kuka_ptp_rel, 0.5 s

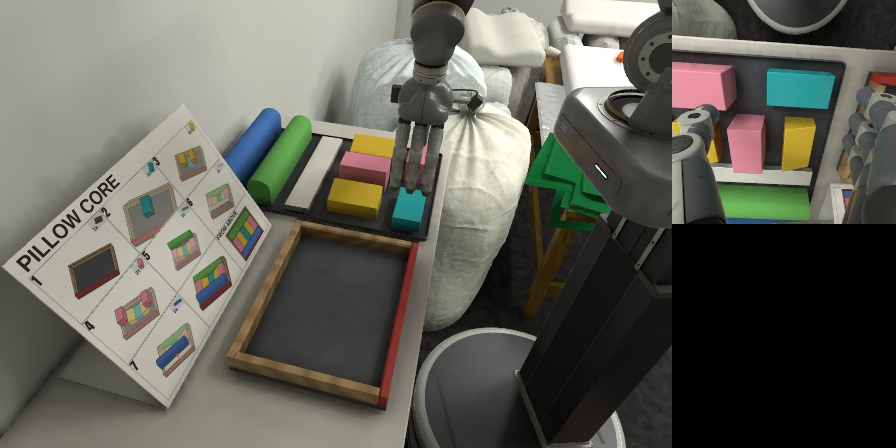R joints 50 24 23 138 -33 25 -82, 369 -168 1038, -1 -1 -100, 32 95 -1, 147, tips 0 -85 177, 30 85 179, 0 85 179, -30 85 179. Torso joints 943. Base. Camera 597 624 1572, -6 -74 -66, -100 7 2

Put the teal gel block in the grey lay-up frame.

PTP_REL {A1 -6.02, A2 4.93, A3 -3.33, A4 0.02, A5 -6.65, A6 -5.04, A7 12.44}
GRIP(150.6)
